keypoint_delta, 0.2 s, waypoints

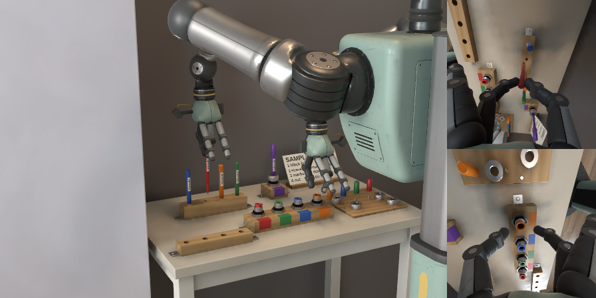R 255 558 1616, 3 100 -9, 45 -9 -89, 42, tips 0 -31 145, 23 102 130, 0 29 146, -23 100 131. L -55 458 1628, 2 100 -4, -40 5 91, 6, tips 0 13 144, 23 -96 135, 0 -10 146, -23 -93 137. Base. Camera 647, 0 27 96, 100 2 0

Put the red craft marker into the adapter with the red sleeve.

R522488520485500501519502513t500499500i500503497m500499500r500502499 L571476441501499495497499505t500489496i500506505m500516493r500510507 B501500499
